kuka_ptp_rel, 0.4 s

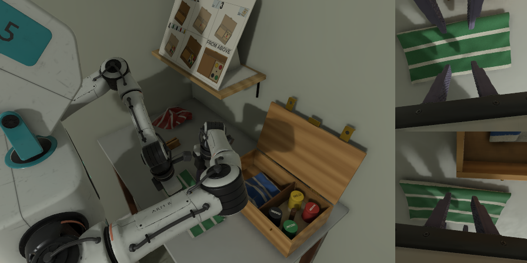R joints 96 12 -112 75 -68 76 63, 465 -42 48, -19 2 -98, -10 -100 -1, 45. L joints 104 4 -115 109 85 -65 100, 373 -28 48, 19 -2 -98, -10 -100 0, 45. Torso joints 322. Base. Camera 143 -538 818, 41 65 -64, 82 -58 -5

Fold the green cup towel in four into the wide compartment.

R: PTP_REL {A1 -2.16, A2 -0.90, A3 -0.86, A4 -1.02, A5 -1.21, A6 -1.79, A7 -0.03}
L: PTP_REL {A1 -2.50, A2 -1.15, A3 -1.86, A4 -0.94, A5 -2.95, A6 1.16, A7 1.49}
